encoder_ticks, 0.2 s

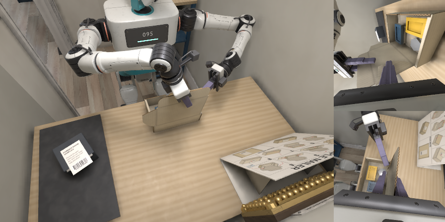R joints 105 10 -77 65 -70 89 -31, 514 62 203, 0 42 -91, 100 1 1, 26. L joints 85 75 -88 120 -49 23 -145, 493 120 152, 45 -84 -31, -1 34 -94, 0. Torso joints 226. Base. Camera 867 -168 751, -50 21 -84, 31 95 6
3237,2158,1175,2784,1248,3056,1697,26,3015,2896,1047,3413,1486,2306,400,0,226,0,0,2048

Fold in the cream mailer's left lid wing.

3237,2158,1175,2783,1249,3057,1696,28,3016,2896,1046,3412,1483,2305,402,0,226,0,0,2048
